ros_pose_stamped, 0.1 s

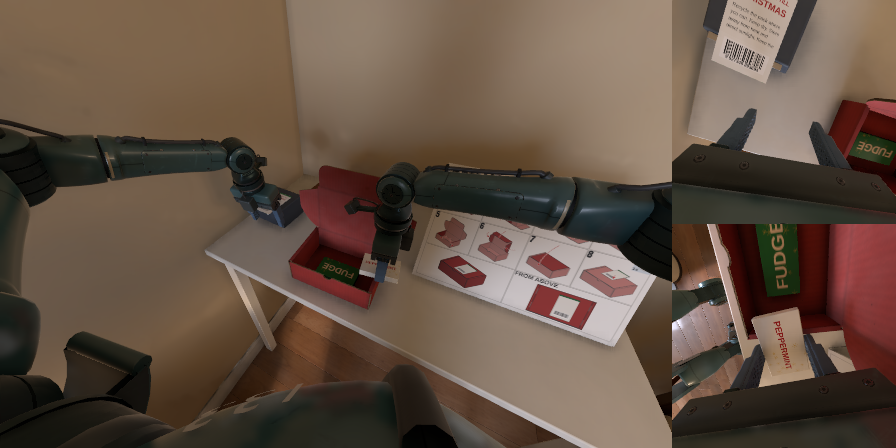R 451 9 106, 0 0 -100, 100 -5 0, 54. L 536 343 105, 21 -2 -98, -8 -100 1, 74. Base. Camera 111 23 507, 73 21 -65, 27 -96 0
right_pose: {position: {x: 0.4510, y: 0.0093, z: 0.1058}, orientation: {x: -0.726, y: -0.688, z: 0.003, w: 0.000}}
right_gripper: {position: 0.0539}
left_pose: {position: {x: 0.5359, y: 0.3430, z: 0.1046}, orientation: {x: 0.994, y: -0.041, z: 0.105, w: 0.008}}
left_gripper: {position: 0.0744}
base: {forward: 0.0000, left: 0.0000, turn_left: 0.000}

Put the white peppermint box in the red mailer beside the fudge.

right_pose: {position: {x: 0.4635, y: 0.0656, z: 0.1037}, orientation: {x: -0.747, y: -0.665, z: -0.003, w: 0.002}}
right_gripper: {position: 0.0511}
left_pose: {position: {x: 0.5359, y: 0.3430, z: 0.1047}, orientation: {x: 0.994, y: -0.041, z: 0.105, w: 0.008}}
